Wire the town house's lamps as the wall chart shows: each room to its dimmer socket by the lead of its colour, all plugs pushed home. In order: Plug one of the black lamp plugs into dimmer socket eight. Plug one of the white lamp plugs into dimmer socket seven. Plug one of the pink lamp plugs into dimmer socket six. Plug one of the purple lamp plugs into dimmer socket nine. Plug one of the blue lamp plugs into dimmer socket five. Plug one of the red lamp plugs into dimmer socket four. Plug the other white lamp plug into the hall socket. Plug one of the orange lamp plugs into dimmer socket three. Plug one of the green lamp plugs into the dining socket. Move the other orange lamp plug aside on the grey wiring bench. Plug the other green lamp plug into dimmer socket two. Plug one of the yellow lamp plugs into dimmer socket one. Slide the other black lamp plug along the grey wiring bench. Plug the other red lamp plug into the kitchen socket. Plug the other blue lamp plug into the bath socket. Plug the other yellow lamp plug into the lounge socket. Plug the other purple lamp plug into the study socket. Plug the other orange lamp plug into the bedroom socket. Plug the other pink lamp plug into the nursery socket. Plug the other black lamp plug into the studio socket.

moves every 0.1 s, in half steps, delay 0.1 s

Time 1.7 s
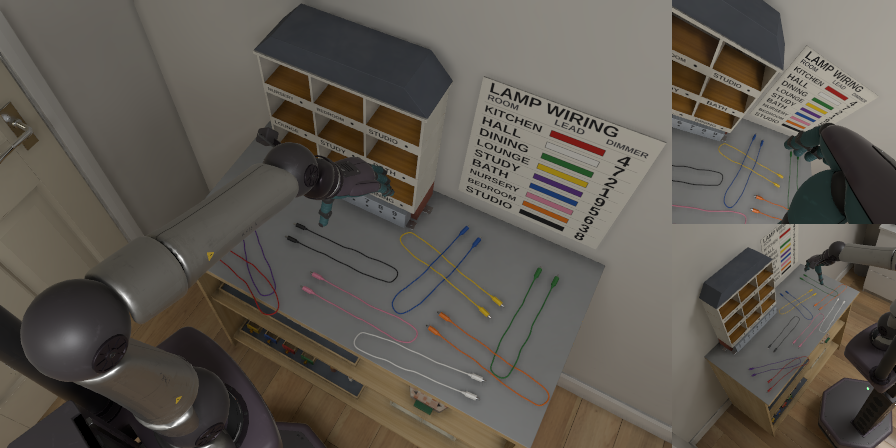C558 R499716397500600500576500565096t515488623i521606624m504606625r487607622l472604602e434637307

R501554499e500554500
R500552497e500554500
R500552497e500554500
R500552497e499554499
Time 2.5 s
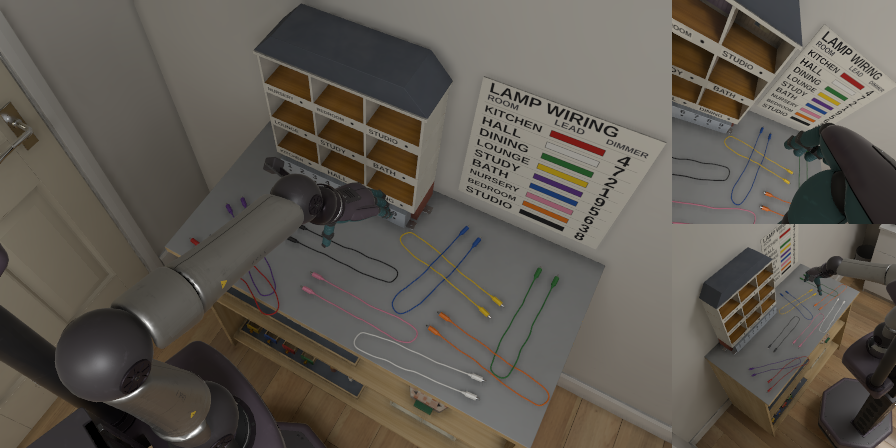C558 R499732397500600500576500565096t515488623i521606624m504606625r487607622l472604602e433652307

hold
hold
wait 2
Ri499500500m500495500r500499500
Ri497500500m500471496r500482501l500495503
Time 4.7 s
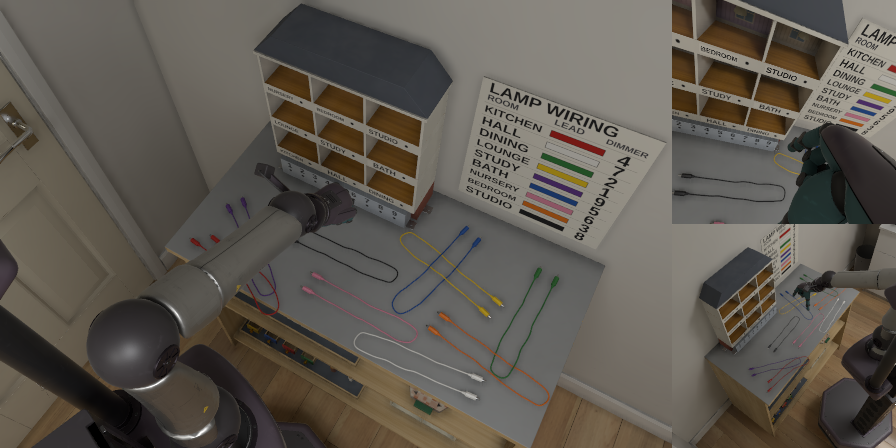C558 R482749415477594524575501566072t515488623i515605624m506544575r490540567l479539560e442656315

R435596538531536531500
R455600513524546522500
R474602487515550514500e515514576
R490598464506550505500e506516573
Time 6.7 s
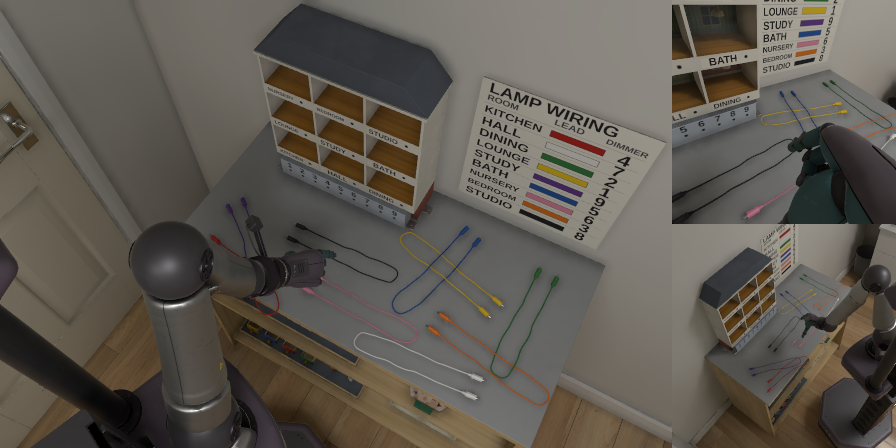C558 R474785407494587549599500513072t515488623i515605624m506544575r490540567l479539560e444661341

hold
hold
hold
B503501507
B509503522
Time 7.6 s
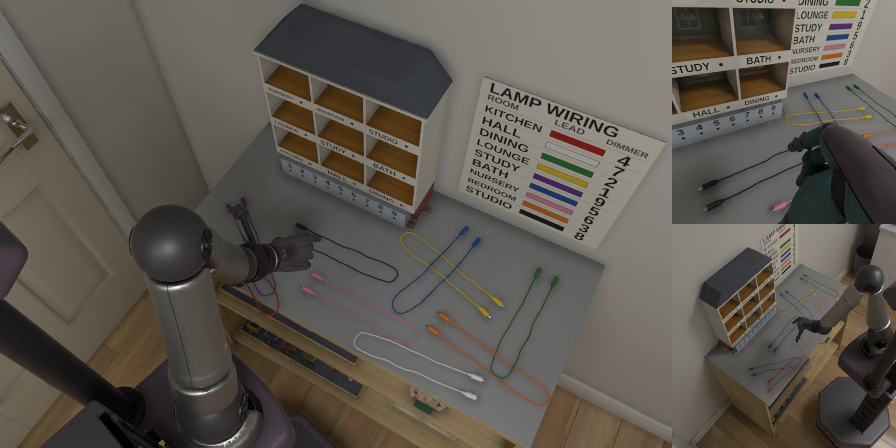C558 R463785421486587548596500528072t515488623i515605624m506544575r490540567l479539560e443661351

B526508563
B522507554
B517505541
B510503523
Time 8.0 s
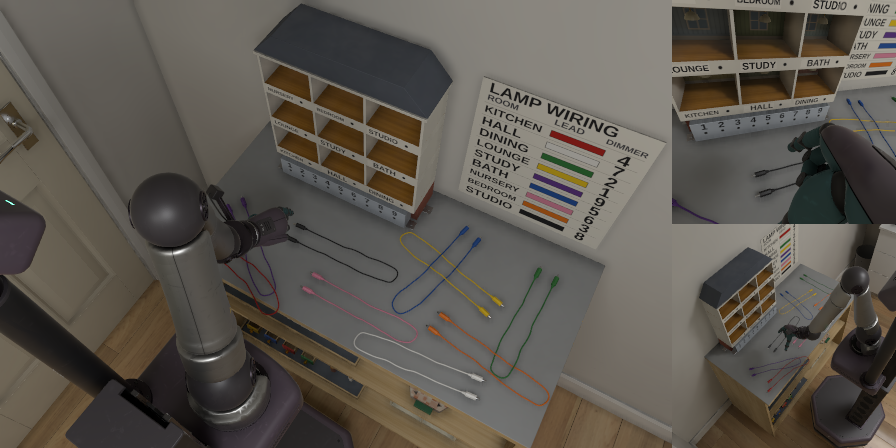C558 R449785433479587545591500542072t515488623i515605624m506544575r490540567l479539560e440661360

hold
hold
hold
hold
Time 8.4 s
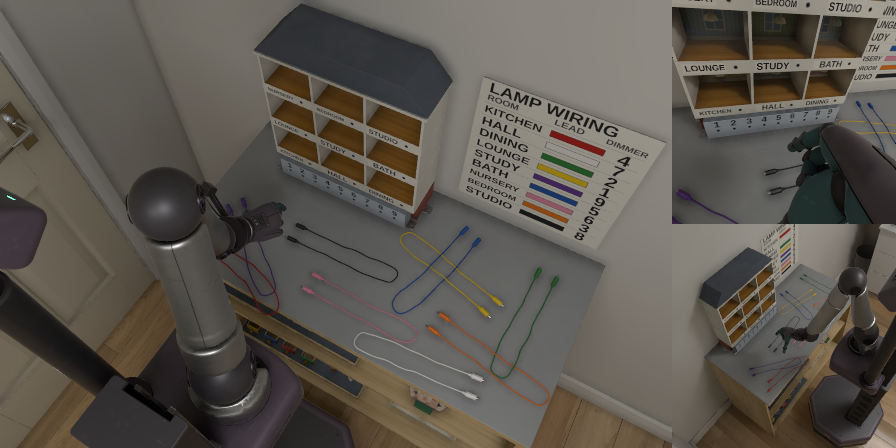C558 R447785434478587545590500544072t515488623i515605624m506544575r490540567l479539560e439661362

hold
R519520510500486500500t500511501i500485501e528512530
R536542519500470500500i500484500e560524558
R552562528500456500500t500513500i500486495e593540581
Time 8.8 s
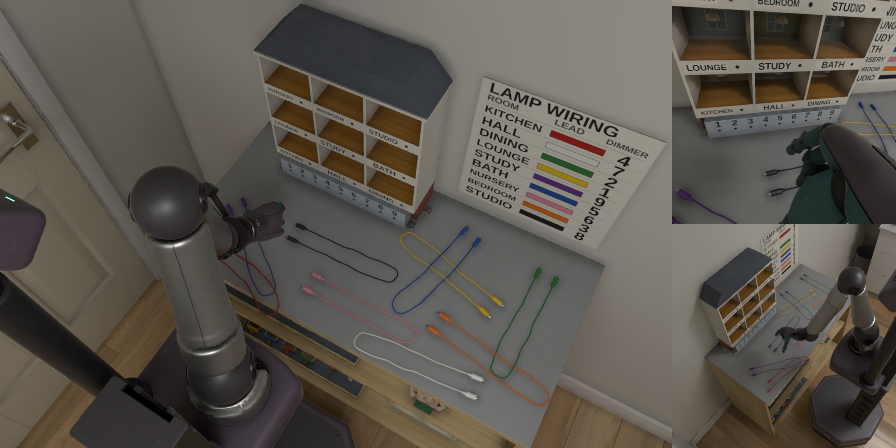C558 R449787436476587543587499550056t515497624i515592625m506544575r490540567l479539560e443663366

R553570530501450502500t500510496i501486482
R554574532501446502500t500511490i501489484
R560580533501442502500t501512484i501491490
R567588538501436502500t501510486i501490498
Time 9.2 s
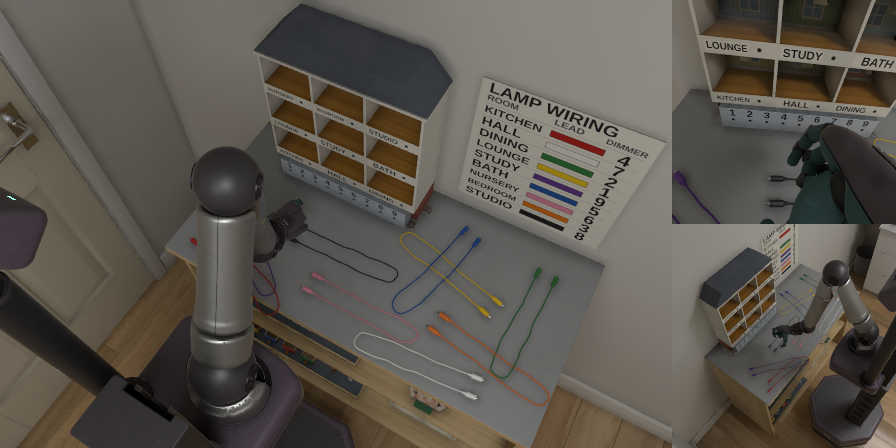C558 R457798441466587535571500570036t515509618i516577608m506544575r490540567l479539560e457669376

R573596544501434502500t501512492i501488500
R574600551501432502500t501510497i501495500
R565598547501440502500t501510500i500498500e695644472
R551588538502450499500t500502499i501496498m500500499r500501499e668648460
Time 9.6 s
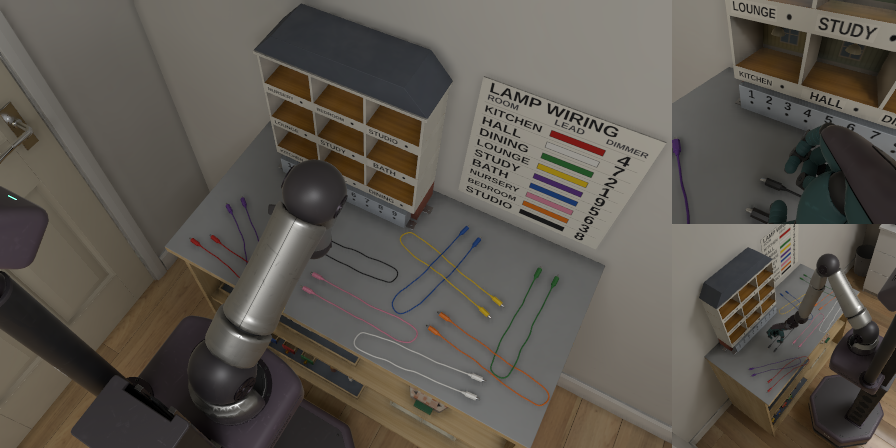C558 R467814448454587519540501592017t517523607i517567608m506544574r490540567l479539560e487686382

R534562525502468499500t499496500i500497500m500499500e616612461
R518532513t500501500m500499500
R507510505502494499500m500500501
Rt501504500
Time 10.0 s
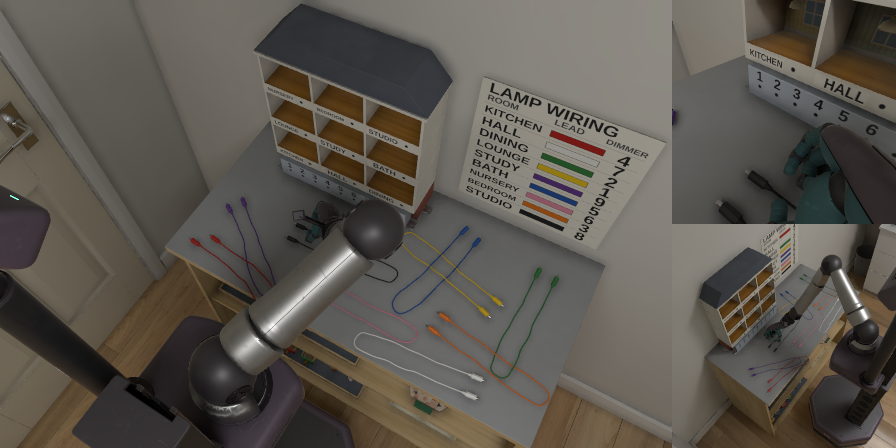C558 R472824452451587511522501598013t517526607i517565608m506543574r490541566l479539559e509706376

R500500500t500502499i500498499m500501500
Rt501507497i502492496m500500498r500500498l500500498
Rt500501499i500499499m500500499r500499500l500500501
Rt500500501i499503501m500500501r500500501l500500501
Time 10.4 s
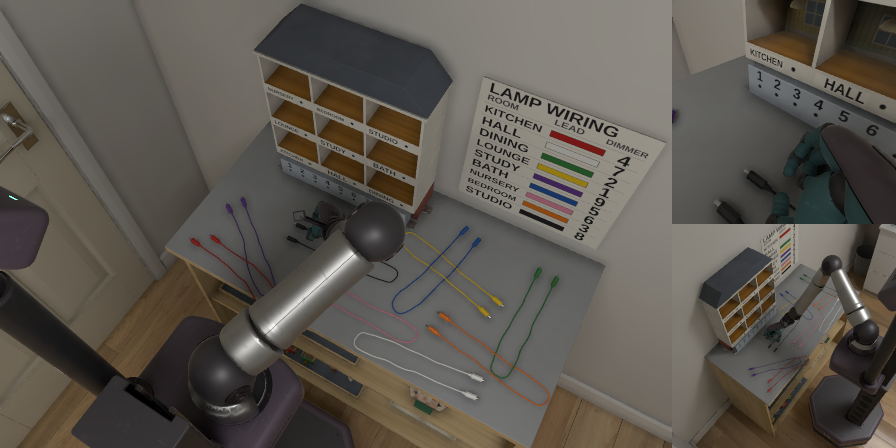C558 R472824452451587511522500598006t518531605i519560606m506543573r490540565l479539559e509706376

R497498499m500500501
hold
hold
hold
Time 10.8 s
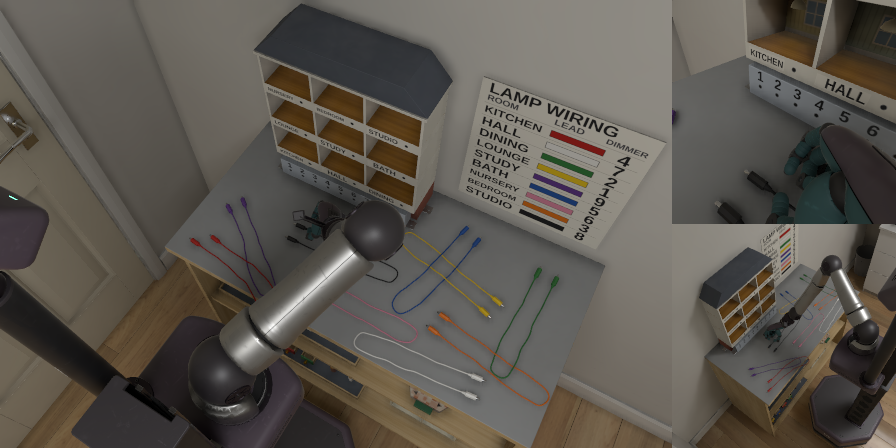C558 R472824452451587511522500598010t517529607i518565608m506543574r490540566l479539560e509706376

R486510503
R472520511
R463530516
R464534518
R475534512
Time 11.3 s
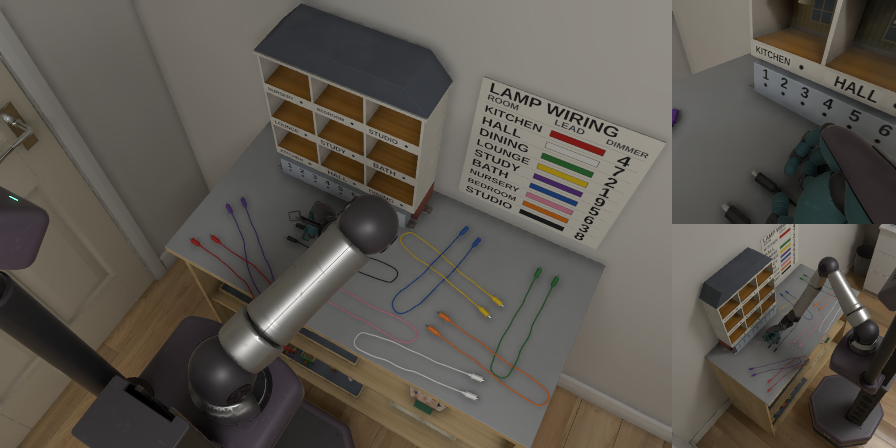C558 R469827454451587511522500598010t517529607i517565608m506543574r490540566l479539560e506707381

R485530506
R494520501
hold
Ri500500501
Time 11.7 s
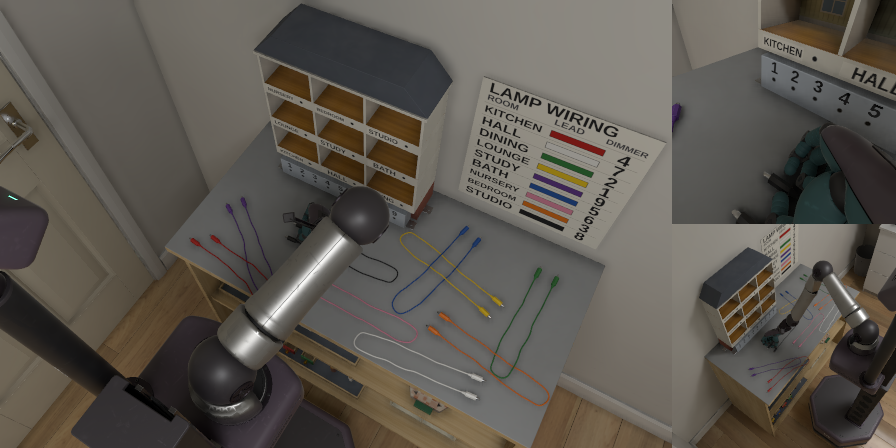C558 R466831456451587511522500598009t518529606i518564607m506543574r490540566l479539560e504710387

Rt499500501
R498510496
Rt498500501
R498508496t499505501i500496501
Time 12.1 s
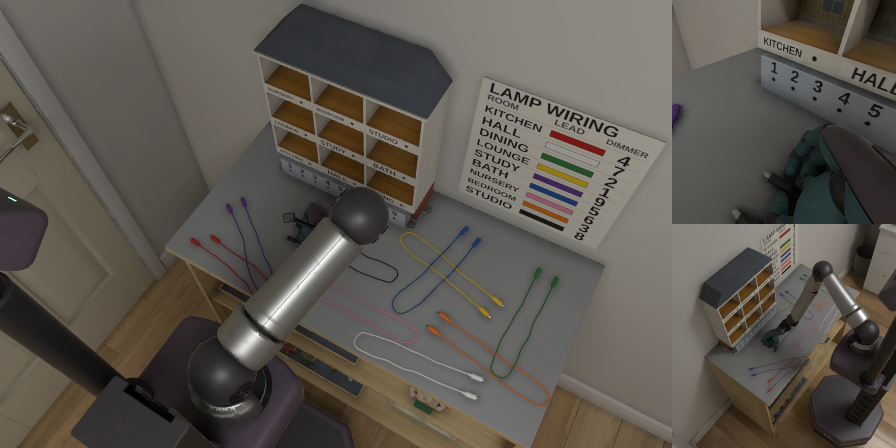C558 R466832456451587511522500598009t519529606i518564607m506543574r490540566l479539560e504710387

R498504496
R498502496i500496501
R497502495i500496500
Ri500496500
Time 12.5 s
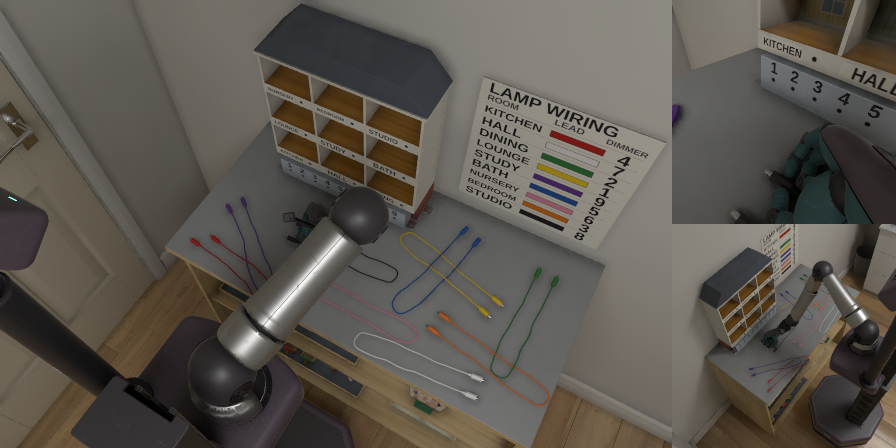C558 R466831456451587511522500598004t519533606i518561607m506543574r490540566l479539560e504710387

R497502495t499498500i501495500
R498494496t499501499i500497499r500500499l500500499
R498480496t501509495i502491495m500500497r500500497l500500497
R498466496t502517490i503486490l501500497
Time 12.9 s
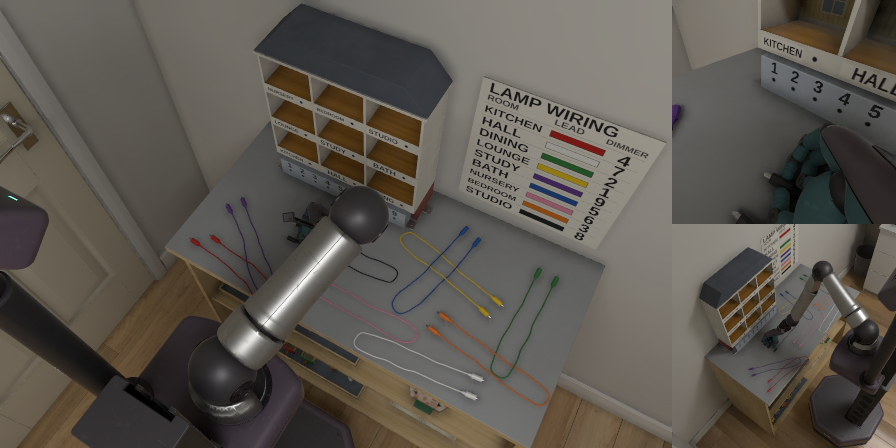C558 R465831456451587511522500598002t518533606i519557608m506543574r490540566l479539560e503710387

R498456496t501513493i502489493m500500497r500500497
R501462497t501509496i501491495m500500497r500500497l501501497
Rt501507497i501492496m500500497
R499490498m500500497r500500497l500500498
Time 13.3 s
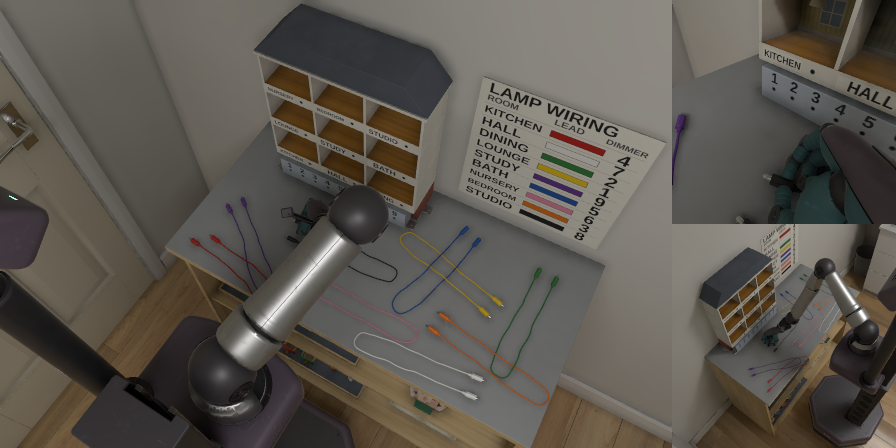C558 R465825456451587511522500598000t518536605i519557607m506543569r490540562l479540555e503705383

Rm500500497r500500497l500500498
hold
Rm500500497r500501497l500501498
R501494497500502500500
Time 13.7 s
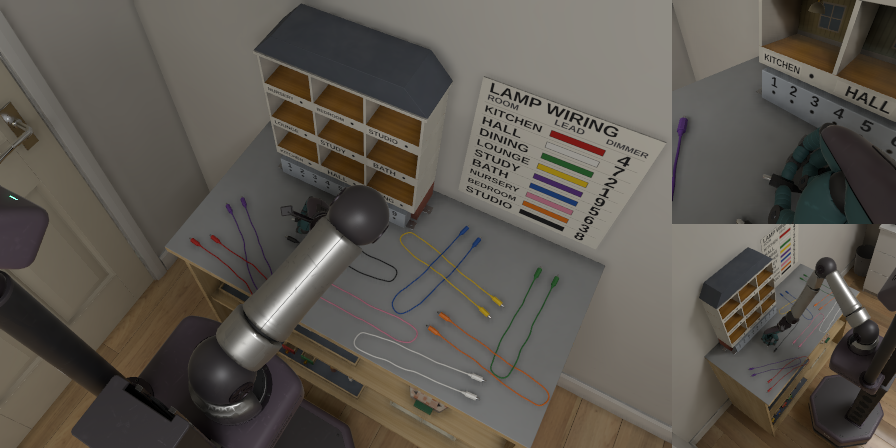C558 R465825456451587511522500598000t518536605i519557607m506543566r490540559l479540553e503704383

R503476496500514500500
R510456492500530500500m500501498r499501499l500501499
R524454489500550500500
R541468484500564500500
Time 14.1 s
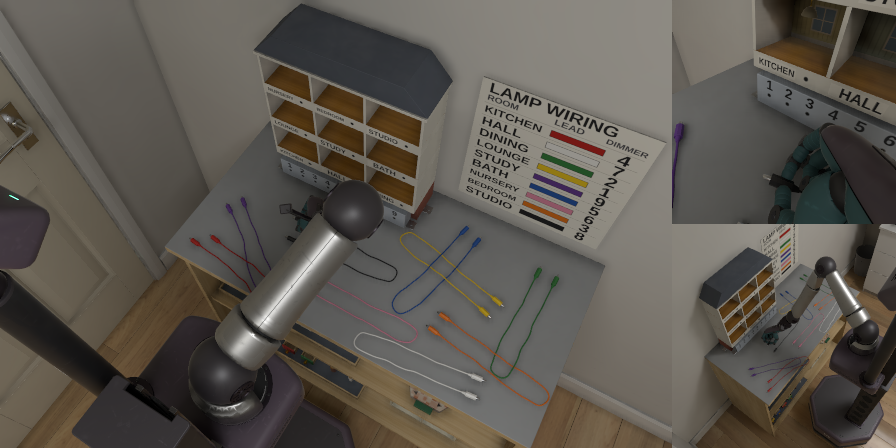C558 R466820455452587515531500595000t518536605i519557607m506544563r490542557l478541552e495696385

R553486480502572499500t502510496i502490495m500501500r500502499
R561494478501574497500t502512495i502489494
R563498477501574497500t502513493i503487492
R563500477499576498500t502515492i503485490
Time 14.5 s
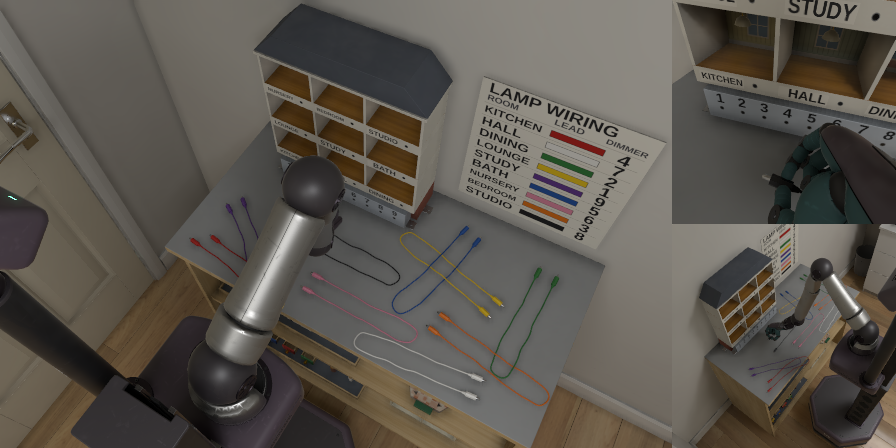C558 R473818454460586531562500578000t518536606i518557608m506545563r490543556l478542551e484691389

R561500478500576500500t503517490i504484488
R560502476500576500500i504483488
R560502476499576498500t503519489i504481487
R558502477499576498500
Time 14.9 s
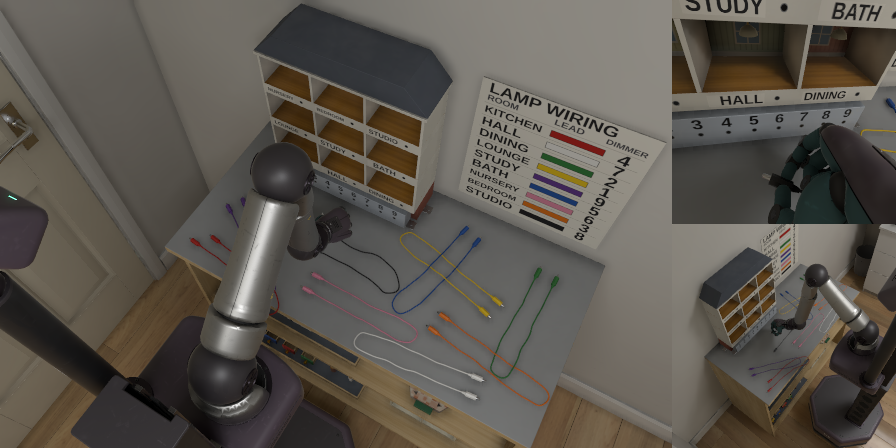C558 R484818451477586545589500545000t518536606i518557608m506545563r490543556l478542551e472689395

R559500479499576498500
R557502480500574500500
R558504481500574500500
R559506486500574500500
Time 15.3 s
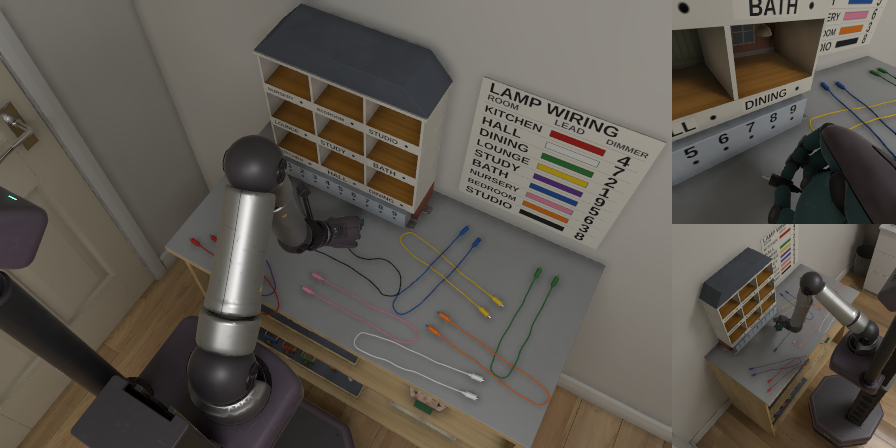C558 R495818447498586550600500504000t518536606i518557608m506545563r490543556l478542551e461689399

R563518502500572500500
R563530518500566500500
R553544535498552501500
R543546540498536501500t503517490i504483488
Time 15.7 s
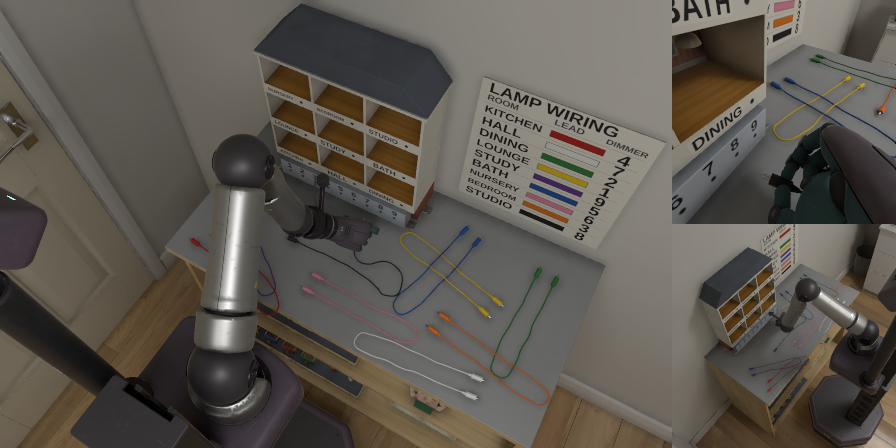C558 R508821448521586546591500460000t518536606i518557608m506545563r490543556l478542551e458697405

R525532529498520501500t503513493i503487491m500500499l500501499
R513516516500510500500t502509496i502490494r500500499
Rt502508496i502491494
hold
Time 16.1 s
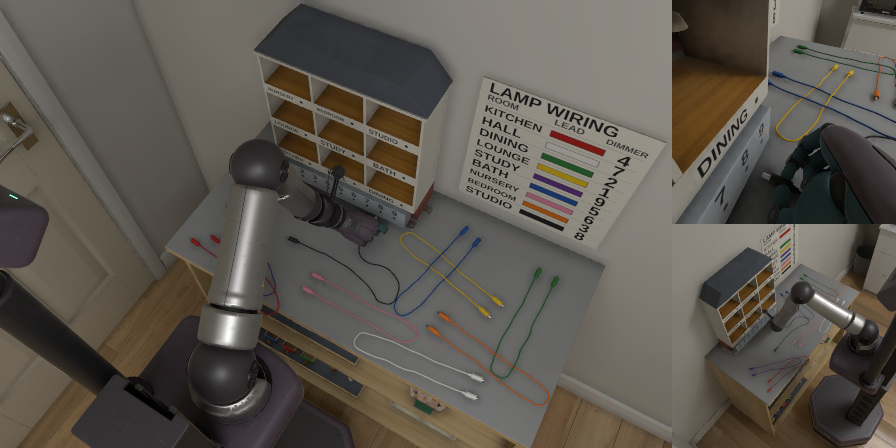C558 R512826453526587542586500448000t519536606i518556608m507545562r490543555l478543550e461703408

hold
hold
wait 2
R504498498
hold
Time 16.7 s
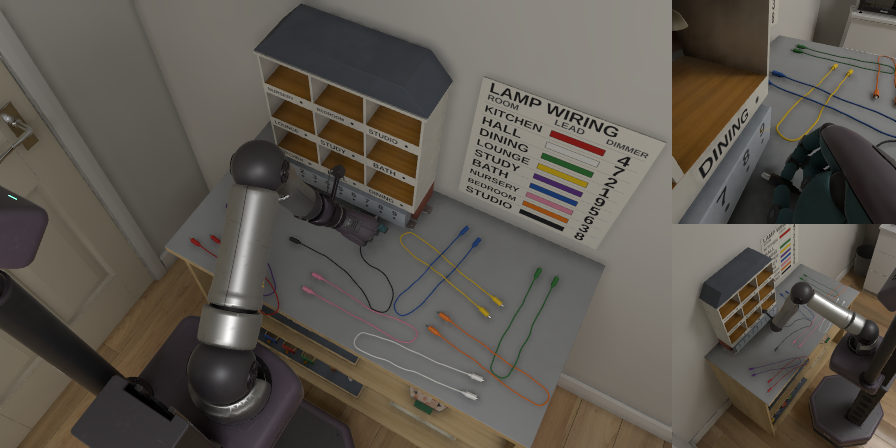C558 R512826453526587543586500448000t519536606i519556608m507545562r490543555l478543550e461704408

hold
R501498497
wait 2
R506500506500496500500
R511502512500492500500
R515502515
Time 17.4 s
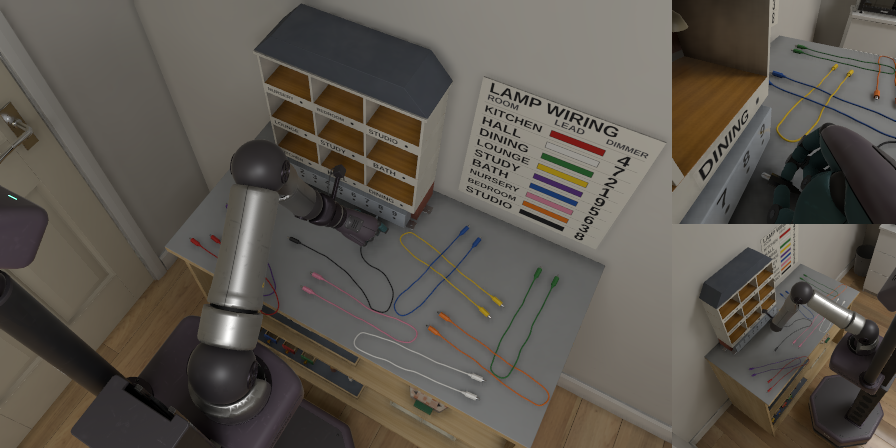C558 R513826454526587543586500449000t519536606i519556608m507545562r490543555l478543550e461704408

R512500514500494500500
R510500510
R507498508
R505500504
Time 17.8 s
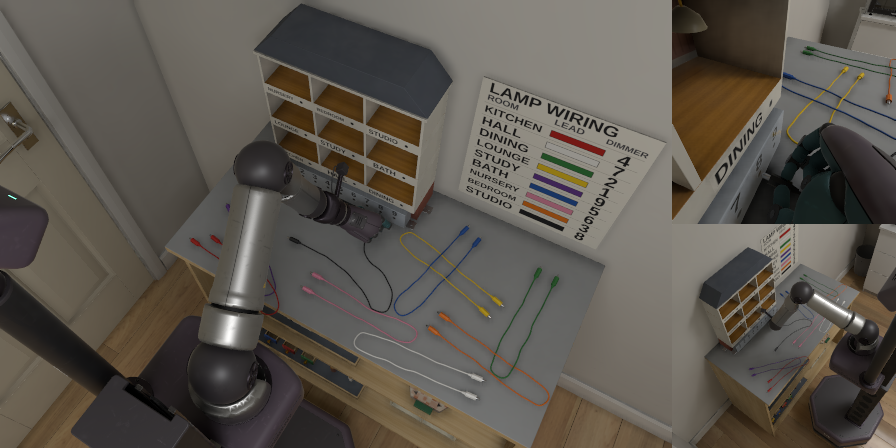C558 R515827456524587543588499452000t519536606i519556608m507545562r490543555l478543550e463705408

hold
hold
R502498499
Rt501509496i502490493m500500501r500500501l501499501
